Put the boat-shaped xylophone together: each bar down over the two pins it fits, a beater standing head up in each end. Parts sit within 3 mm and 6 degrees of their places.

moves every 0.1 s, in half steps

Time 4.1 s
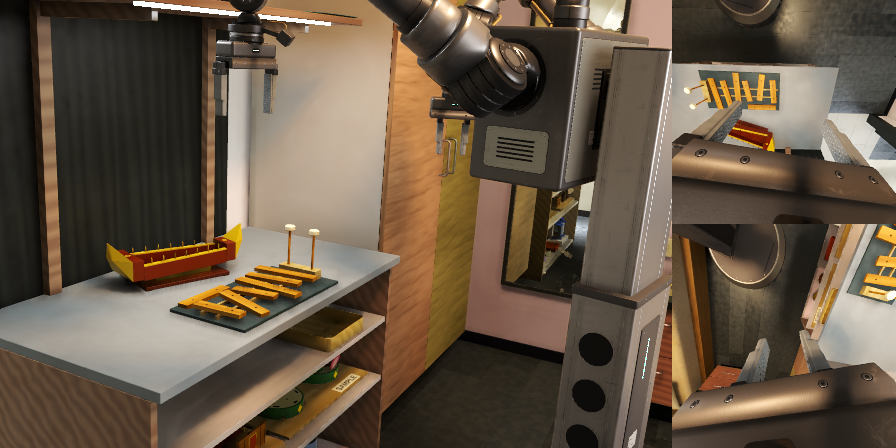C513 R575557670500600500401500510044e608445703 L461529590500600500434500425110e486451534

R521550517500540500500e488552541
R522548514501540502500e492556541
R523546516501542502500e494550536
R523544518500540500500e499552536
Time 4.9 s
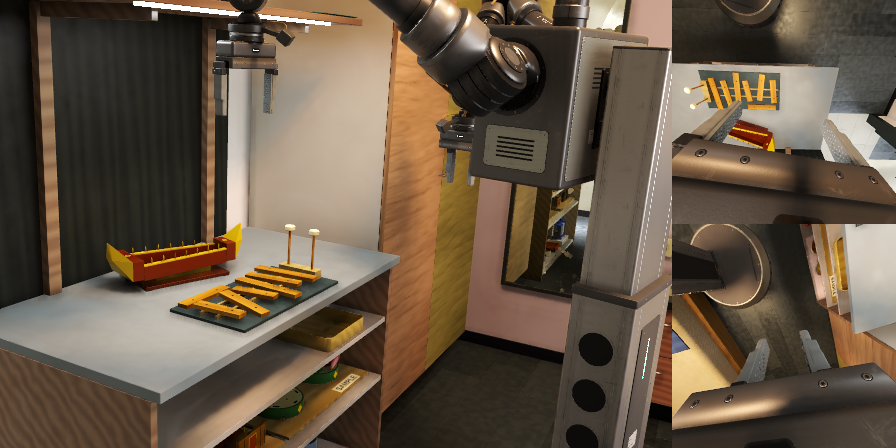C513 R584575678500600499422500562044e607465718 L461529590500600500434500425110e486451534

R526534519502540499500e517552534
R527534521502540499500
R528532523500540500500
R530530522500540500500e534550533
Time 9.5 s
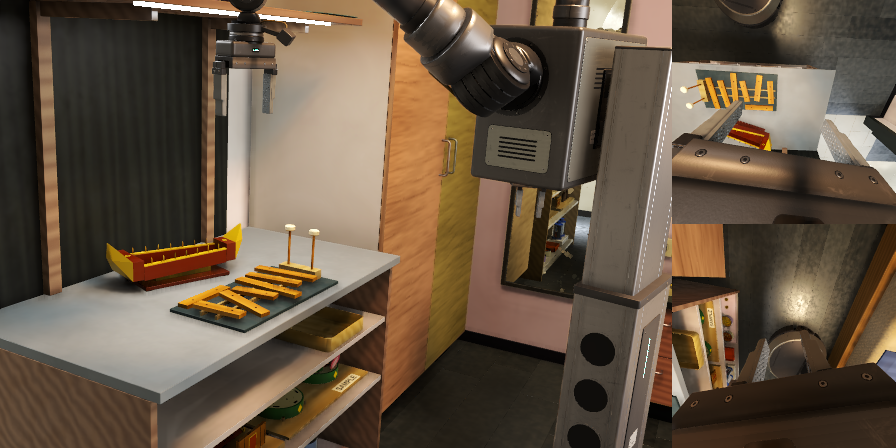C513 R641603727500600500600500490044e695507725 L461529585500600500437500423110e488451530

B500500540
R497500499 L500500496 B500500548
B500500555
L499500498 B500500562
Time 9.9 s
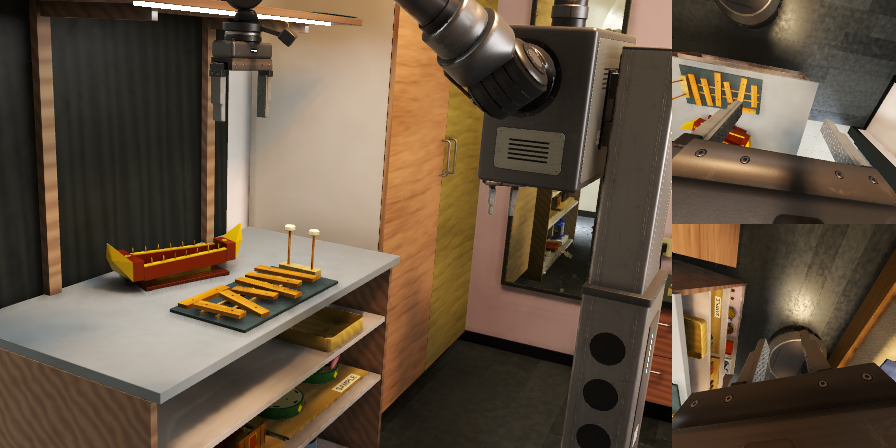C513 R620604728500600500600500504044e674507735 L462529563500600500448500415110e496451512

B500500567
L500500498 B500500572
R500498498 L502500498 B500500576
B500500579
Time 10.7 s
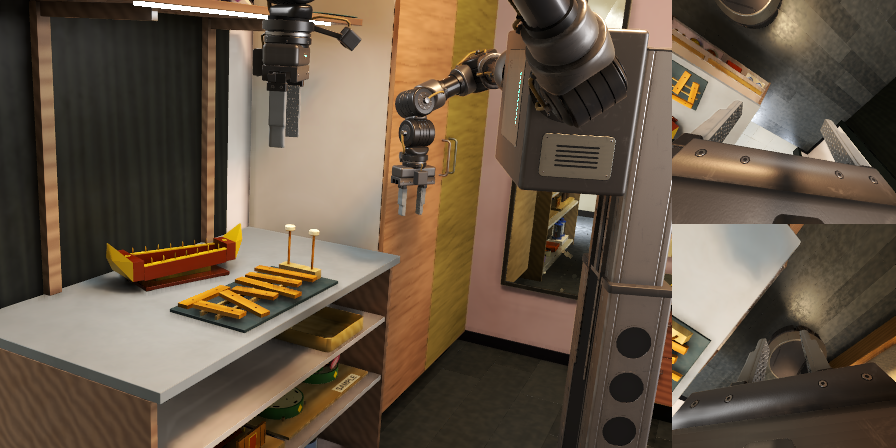C513 R555603713500600500588500548044e600507743 L487529495500600500491500400110e540451464

B500500580
B500500577
B500500574
B500500567
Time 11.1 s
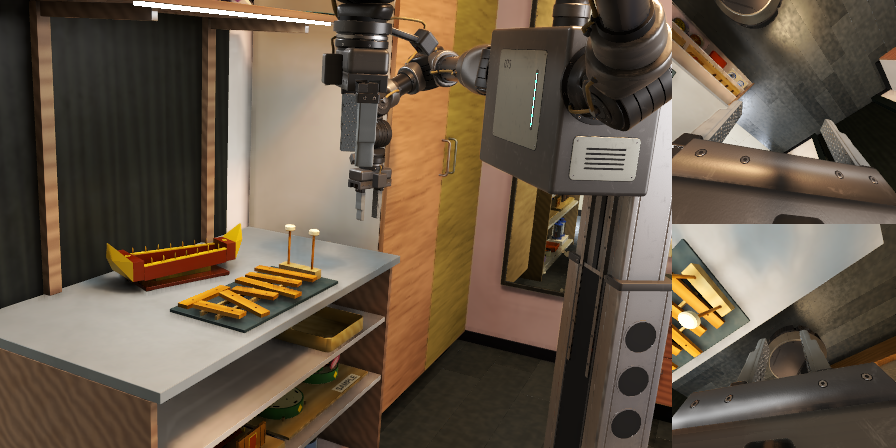C513 R527603695500600500574500567044e564507735 L511529467500600500515500401110e570451449

B500500563
R502500501 L499500502 B500500555
B500500549
B500500541
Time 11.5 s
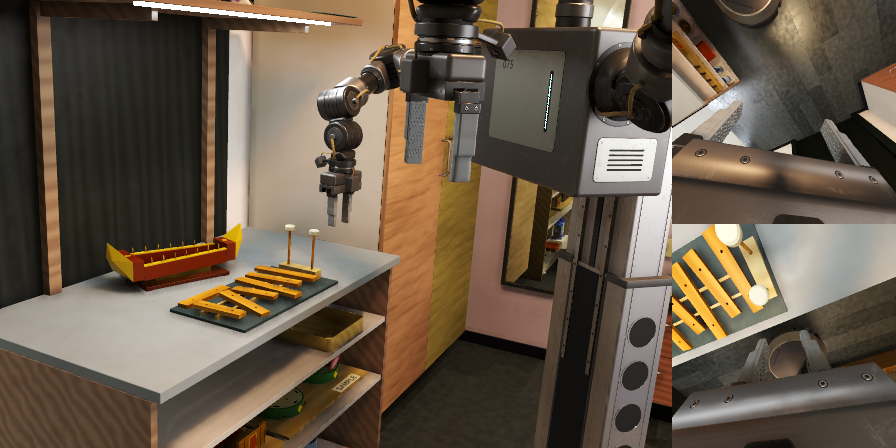C513 R509603678500600500562500579044e539507723 L532530450500600500531500405110e593451443

R500500503 L499498502 B500500533
B500500524
R500500503 B500500515
L497500503 B501500506
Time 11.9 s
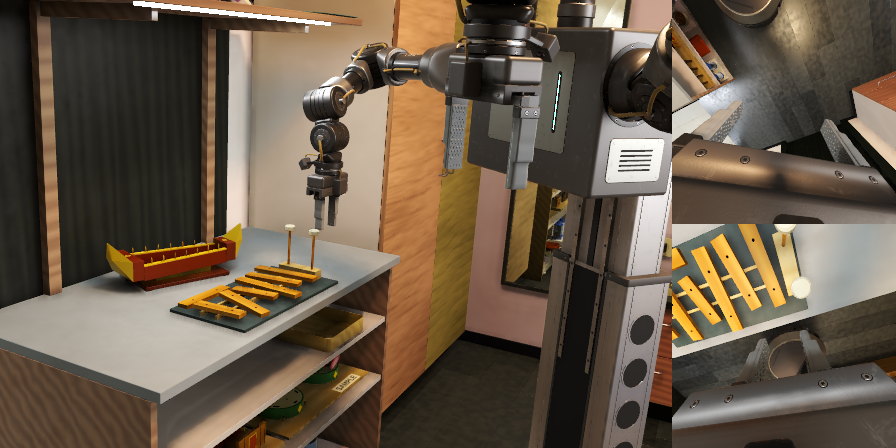C513 R502603669500600500556500583044e528507717 L542529444500600500539500408110e604451442

R502500501 B509500502
B524500501
B539500503
B549500504
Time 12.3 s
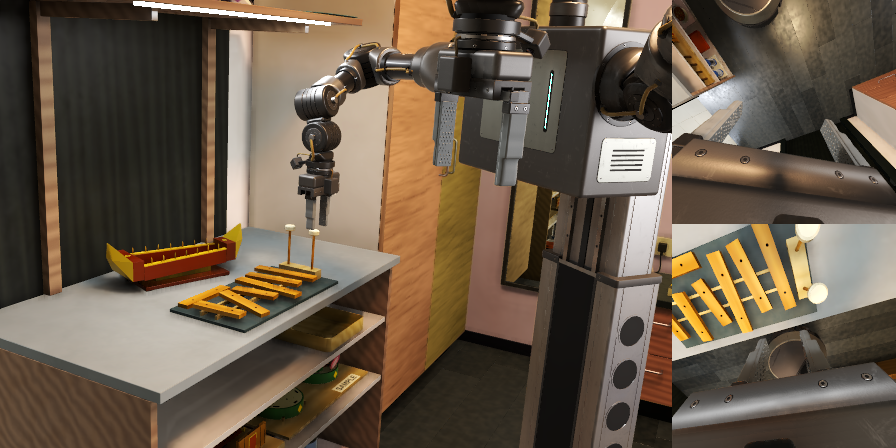C513 R494603666499600499555501583044e519507713 L536528441499600500539500408110e596451438

B553500505
B550500505
B540500505
B525500503
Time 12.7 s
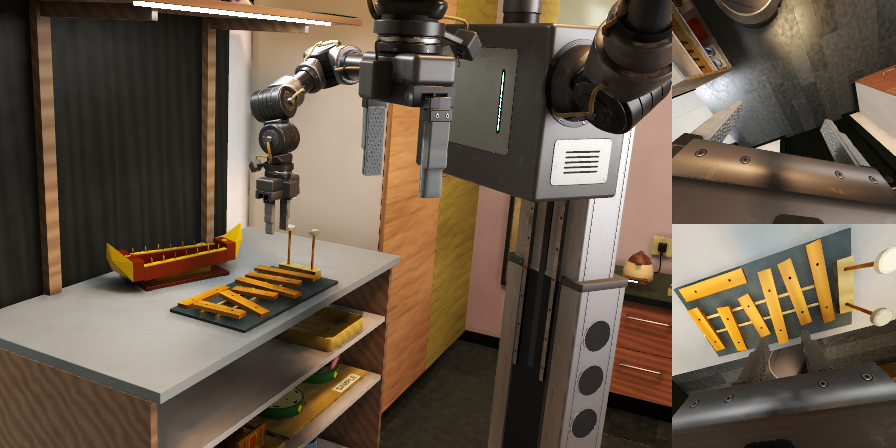C513 R472604655501600500554500584044e498507703 L516530430500600500540500409110e579451430

hold
hold
hold
hold
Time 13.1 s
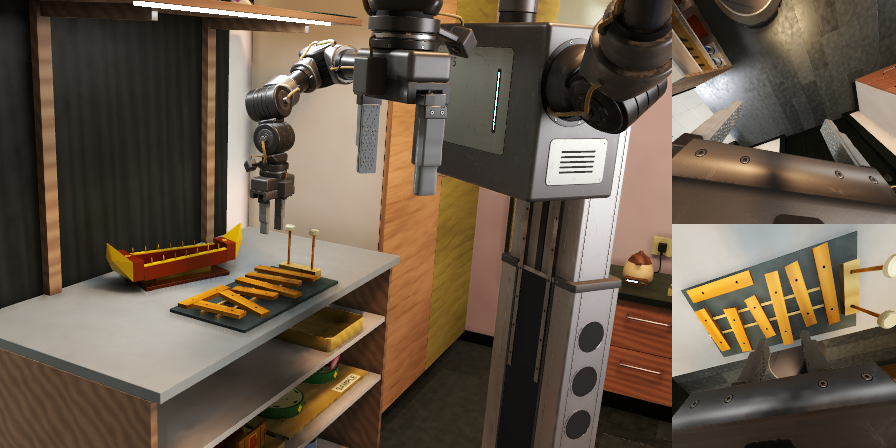C513 R471603654500600500554500584044e496507702 L516529430500600500541500409110e577451429

hold
hold
E490500
E467501
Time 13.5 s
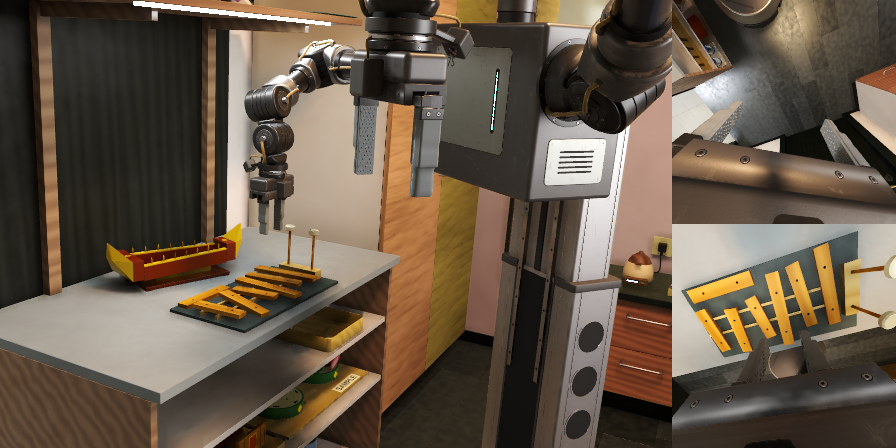C513 R470603654500600500554500584044e496507702 L515530429500600500541500409110e577451429

E435502
E402504
E375504
E357505
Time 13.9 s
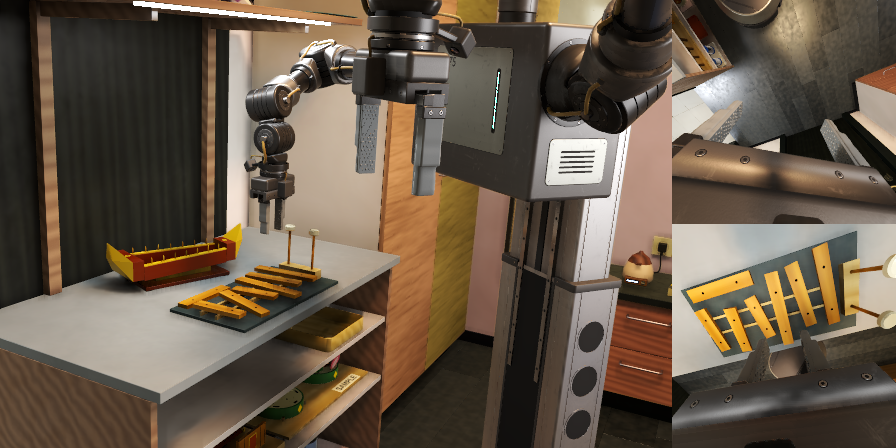C513 R471603654500600500554500584044e496507702 L515529430500600500541500409110e577451429

E352505
E359505
E378504
E407503
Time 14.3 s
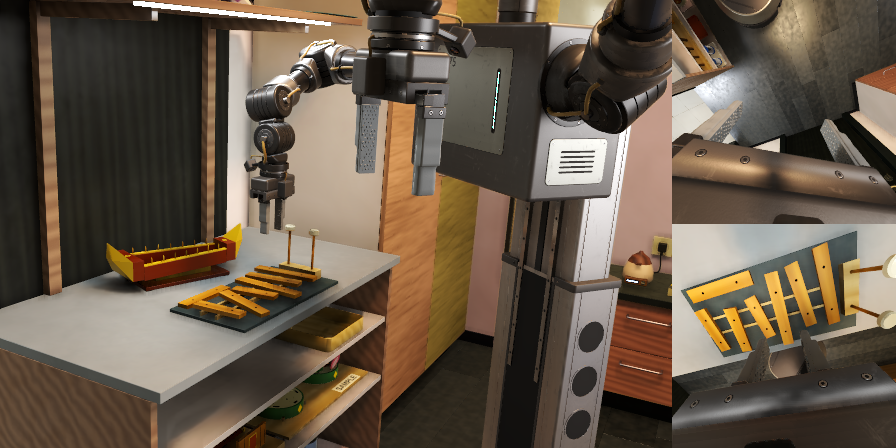C513 R471603654500600500554500584044e496507702 L516529430500600500541500409110e577451429

E443502
hold
hold
hold
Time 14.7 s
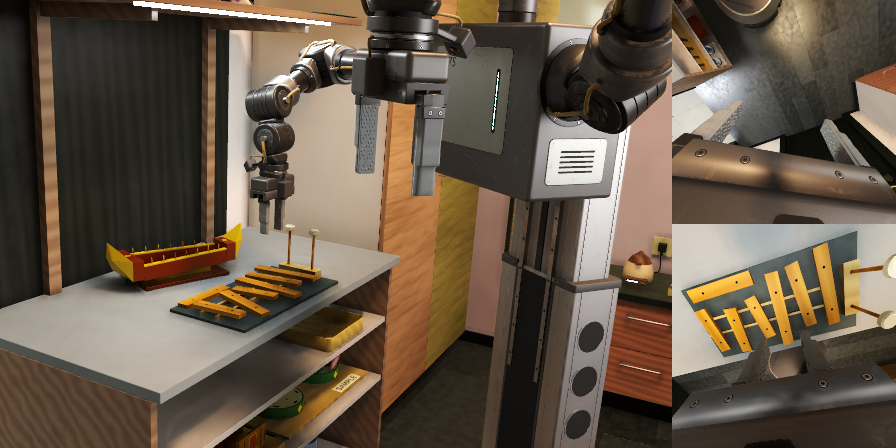C513 R471603654500600500554500584044e496507702 L515529430500600500541500409110e577451429

hold
hold
hold
R500520500500500500496
R499544498
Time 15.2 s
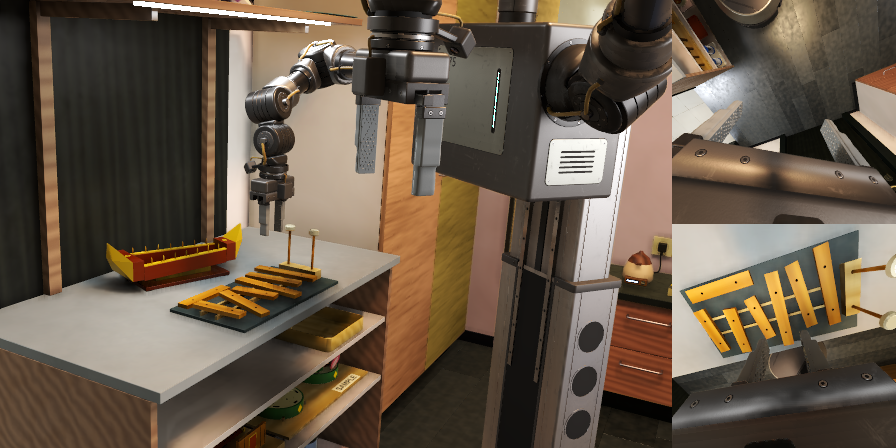C513 R471606654500600500554500584044e496508702 L516529430500600500541500409110e577451429

R496576497
R494594496
R494596496
R496584497e474540475
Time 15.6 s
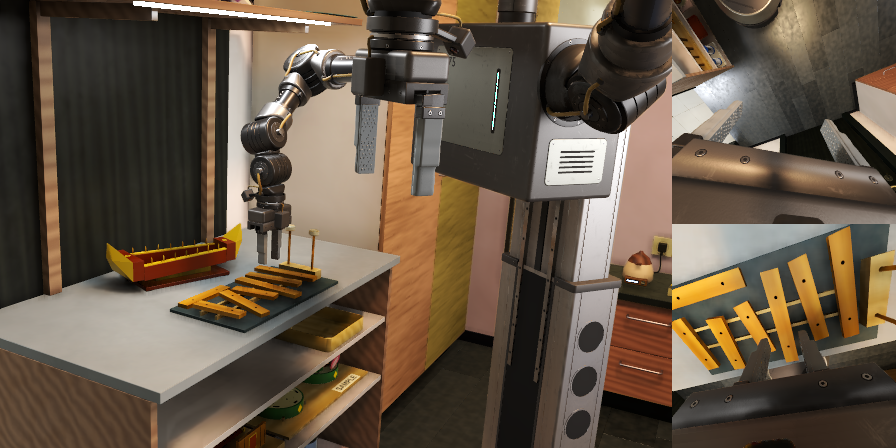C513 R469623653501600500554500584040e488512696 L515529430500600500541500409110e577451429

R499560498501498502500
R500540500
R499518498
R500506500
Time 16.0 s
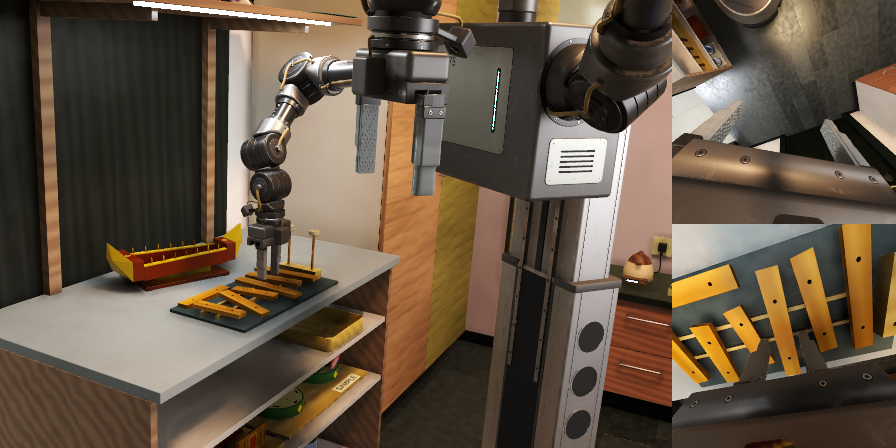C513 R470631653500600501553500585040e485517693 L515529430500600500541500409110e577451429

hold
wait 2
R500512500
R499524498497500499500
R499530498
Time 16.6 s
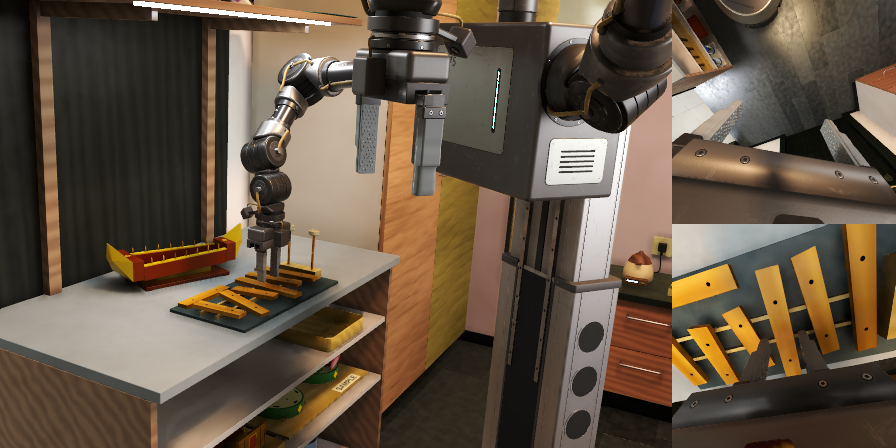C513 R469633653500600500553500585040e485518692 L516529430500600500541500409110e577451429

R499526498
R500518500
R500510500
hold
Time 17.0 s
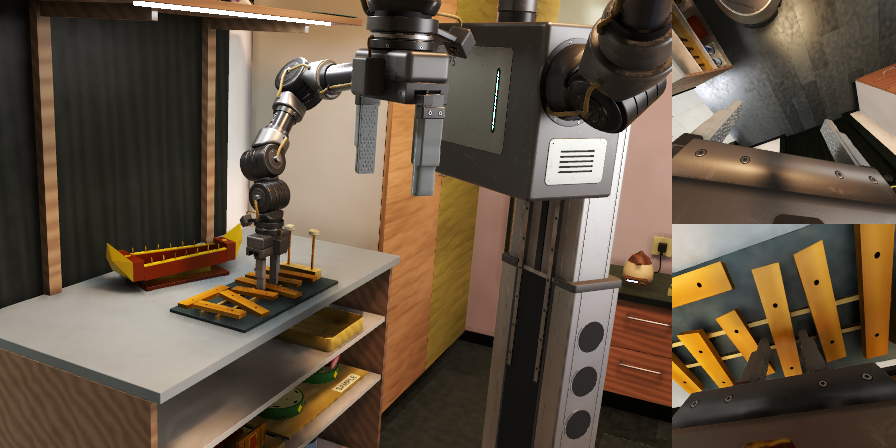C513 R469637653500600499553500585040e483520691 L515529430500600500541500409110e577451429

hold
hold
R502500499500500500460
hold
hold
